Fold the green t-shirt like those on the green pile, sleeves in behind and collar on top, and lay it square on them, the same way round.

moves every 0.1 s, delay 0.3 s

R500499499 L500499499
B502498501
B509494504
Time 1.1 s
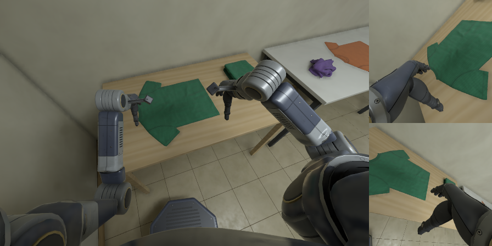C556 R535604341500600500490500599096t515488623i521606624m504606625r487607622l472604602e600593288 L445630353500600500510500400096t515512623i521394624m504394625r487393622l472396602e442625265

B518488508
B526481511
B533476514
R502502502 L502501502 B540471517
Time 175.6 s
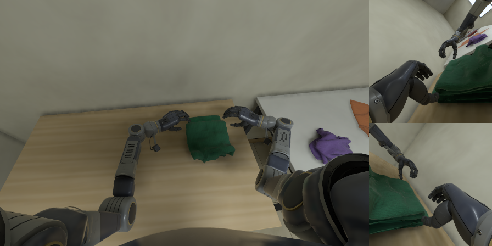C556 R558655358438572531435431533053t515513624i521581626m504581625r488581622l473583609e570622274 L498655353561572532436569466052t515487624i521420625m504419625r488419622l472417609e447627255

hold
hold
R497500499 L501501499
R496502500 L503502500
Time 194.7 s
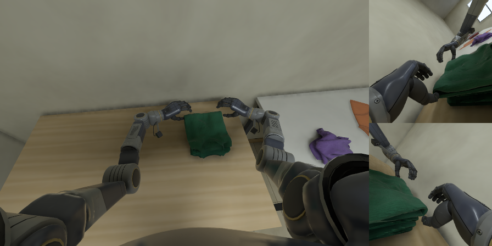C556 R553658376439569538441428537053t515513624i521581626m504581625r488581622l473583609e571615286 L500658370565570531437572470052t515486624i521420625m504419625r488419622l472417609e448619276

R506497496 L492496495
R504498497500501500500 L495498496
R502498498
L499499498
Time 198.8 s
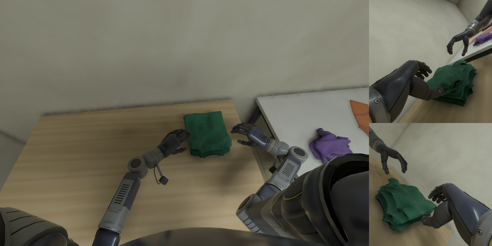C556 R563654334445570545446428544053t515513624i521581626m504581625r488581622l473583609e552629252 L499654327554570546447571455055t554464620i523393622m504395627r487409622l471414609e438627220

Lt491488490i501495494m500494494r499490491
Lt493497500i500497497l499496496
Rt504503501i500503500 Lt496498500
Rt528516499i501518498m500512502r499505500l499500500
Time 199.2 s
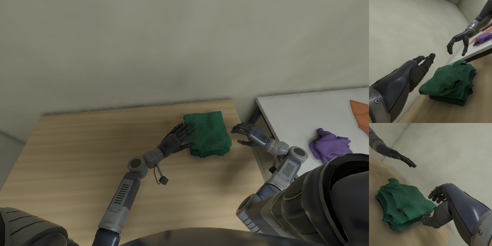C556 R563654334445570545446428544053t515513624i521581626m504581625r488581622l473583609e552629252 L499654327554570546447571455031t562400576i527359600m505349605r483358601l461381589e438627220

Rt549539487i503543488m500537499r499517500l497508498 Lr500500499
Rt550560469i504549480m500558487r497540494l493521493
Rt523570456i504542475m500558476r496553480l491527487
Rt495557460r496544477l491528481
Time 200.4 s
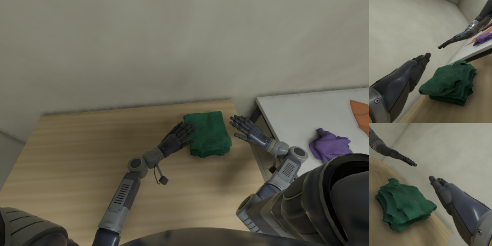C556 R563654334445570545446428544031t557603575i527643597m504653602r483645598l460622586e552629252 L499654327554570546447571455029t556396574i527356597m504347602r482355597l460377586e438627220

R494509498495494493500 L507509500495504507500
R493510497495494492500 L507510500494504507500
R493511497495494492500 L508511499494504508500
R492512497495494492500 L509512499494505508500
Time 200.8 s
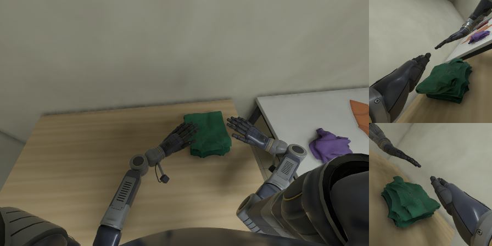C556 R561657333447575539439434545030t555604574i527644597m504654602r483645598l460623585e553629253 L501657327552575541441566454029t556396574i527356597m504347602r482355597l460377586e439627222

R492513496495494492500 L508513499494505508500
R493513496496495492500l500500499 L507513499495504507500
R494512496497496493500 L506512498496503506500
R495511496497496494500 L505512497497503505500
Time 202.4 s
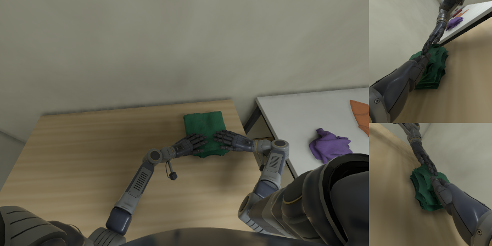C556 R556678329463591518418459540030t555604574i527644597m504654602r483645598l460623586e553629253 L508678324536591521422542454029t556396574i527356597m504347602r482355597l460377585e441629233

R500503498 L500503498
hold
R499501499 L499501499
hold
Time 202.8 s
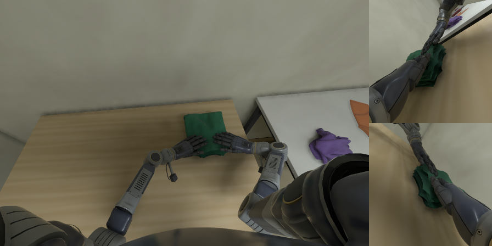C556 R556682328463591519418459540030t555604574i527644597m504654602r483645598l460623585e553629253 L508682323536591521422542454029t556396574i527356597m504347602r482355597l460377585e441629233

Ri500499500
R500499499 L500499499
hold
hold
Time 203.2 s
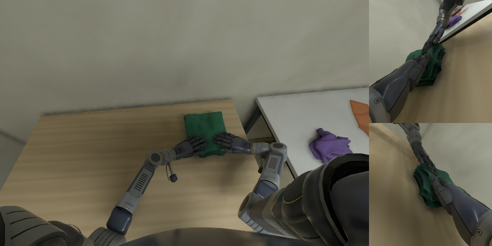C556 R556682328463591519419458540030t555604574i527644597m504654602r483645598l460623585e553629253 L508682323536591521422542454029t556396574i527356597m504347602r482355597l460377585e441629233

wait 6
R499498499 L499498499
R499496499 L499497499
R500494499l500500501 L500494499
R500492499500500501500 L500491499
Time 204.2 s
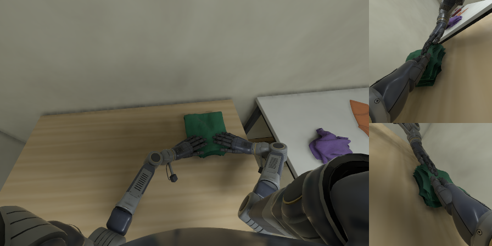C556 R556682328463591519418459540030t555604574i527643596m504654602r483645598l460623585e553629253 L508682323536591521422542454029t556396574i527356597m504347602r482355597l460377585e441629233

R500489499 L500490499
R500488499 L499489499
R500488499501500500500 L499487499501500499500
R499487499 L499487499
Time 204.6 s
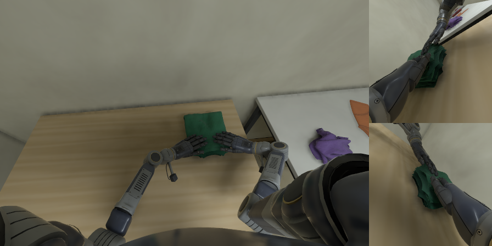C556 R556680328462591518419458540030t555604574i527643596m504654602r483645598l460623585e553629253 L508680323536591521422542454029t556396574i527356597m504347602r482355597l460377585e441629232

R499487500501500501500 L499488499
R500488500 L499488499500500499500
R501489499500501502500 L498489499501499498500
R503489500501502503500 L497489499502498497500
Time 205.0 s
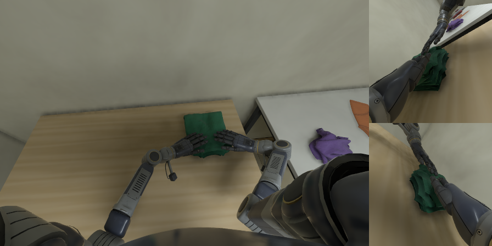C556 R556674328462590519419457540030t555604574i527643596m504654602r483645598l460623586e552629252 L508674323537590522422543454029t556396574i527356597m504347602r482355597l460377585e441629231

R505488500502503504500 L494488499503497496500
R507487500503504504500 L491487498503496496500
R508487501503505505500 L490487498503496496500
R508488501503505505500 L490489498503495495500
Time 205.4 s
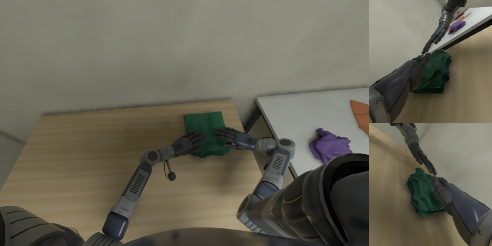C556 R557670328460589521421455541030t555604574i527643596m504654602r483645598l460623586e552629252 L507670323539589524424545453029t556396574i527356597m504347602r482355597l460377585e440629229

R508490501503505505500 L490490499504495495500
R507491501503504504500 L491491499503496496500
R505493500502503503500 L493494498502497497500
R503496500501502502500 L495496499502497498500
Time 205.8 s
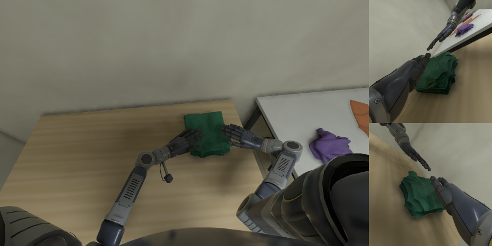C556 R560664329455585527427447544030t555604574i527643596m504654602r483645598l460623586e552629252 L503664323543585531431553451029t556396574i527356597m504347602r482355597l460377585e439628224

R501498500 L497498499
hold
R500499499
hold
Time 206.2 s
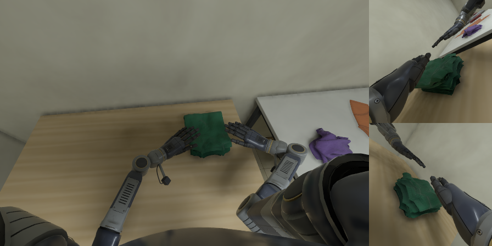C556 R563661330452582532432442546030t555604574i527643596m504654602r483645598l460623586e552629253 L500661323545582536436558449029t556396574i527356597m504347602r482355597l460377585e438627220

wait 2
R500496498500501500500 L499496498
R501493498 L498492497500499500500
R503488497500502500500 L496488496500498500500
R505484496500503499500 L495484495499498500500
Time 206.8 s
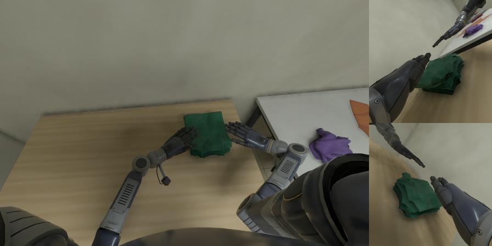C556 R563661330452582532433442546030t555604574i527643596m504654602r483645598l460623586e552629253 L500661323545582536436558449029t556396574i527356597m504347602r482355597l460377585e438627220

R505481495499503499500 L494481493499497501500
R505480494499503499500 L494480493499496501500
R506480494499503498500 L494480493499496501500
R507482494499504498500 L493481492499496501500
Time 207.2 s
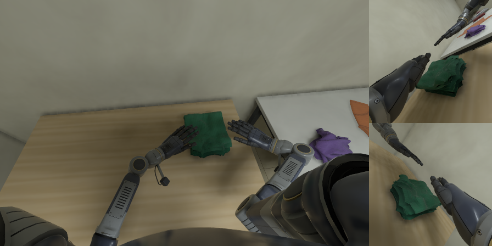C556 R565655329454582534434443549030t555604574i527643596m504654602r483645598l460623586e551629252 L498655322543582537437557447029t556396574i527356597m504347602r482355597l460377585e437626218

R508483493499505499500 L491483491499496502500
R508484492499505499500 L490484489498495502500
R509484490498506498500 L489485487498494502500
R511483488497508497500 L487484485498493502500
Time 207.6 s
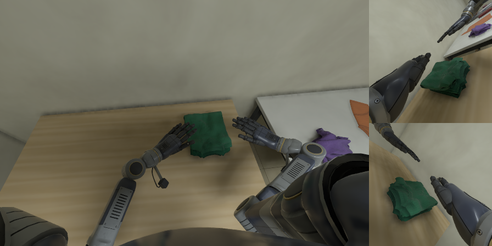C556 R568647326458584535435446554030t555604574i527643596m504654602r483645598l460623586e550629251 L495647319539584538440555442029t556396574i527356597m504347602r482355597l460377585e436624213

R512483486497508497500 L485483484497492502500
R513484486498508498500 L484484483497491502500
R513485486498508498500 L484485484497491502500
R512486487497508498500 L485486485497492502500
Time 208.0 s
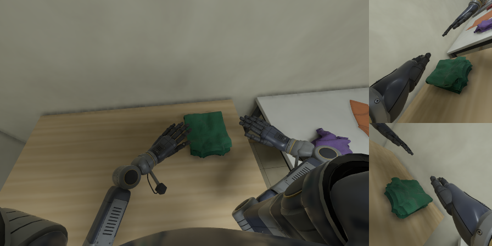C556 R573640322465586536440450562030t555604574i527643596m504654602r483645598l460623586e549629250 L489640313533586539444551434029t556396574i527356597m504347602r482355597l460377585e435621206

R510488488497507498500 L487488486497493502500
R509490490498506498500 L489490488498494502500
R506493493499504499500 L492493491498496501500
R504495495499503499500 L495496494499498500500
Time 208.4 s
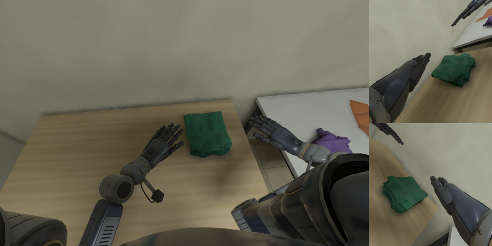C556 R579633316473589536447455572030t555604574i527643596m504654602r483645598l460623586e548629250 L482633306524589539453546424029t556396574i527356597m504347602r482355597l460377585e438614194

L497498497
R500499499
hold
hold
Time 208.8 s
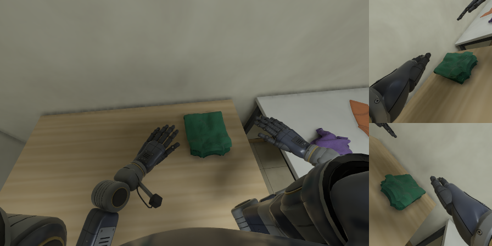C556 R581631313476590536450457575030t555604574i527643596m504654602r483645598l460623586e548629250 L479631304522590538456544422029t556396574i527356597m504347602r482355597l460377585e439612191

hold
hold
R500500500
hold
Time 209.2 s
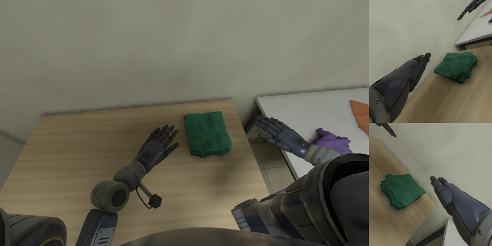C556 R581631313476590536450457575030t555604574i527643596m504654602r483645598l460623586e548629250 L479631304522590538456544422029t556396574i527356597m504347602r482355597l460377585e439612191

hold
hold
hold
hold
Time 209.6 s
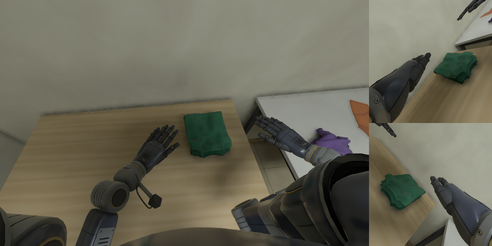C556 R581631314476590536450457575030t555604574i527643596m504654602r483645598l460623586e548629250 L479631304522590538456544422029t556396574i527356597m504347602r482355597l460377585e439612191

done
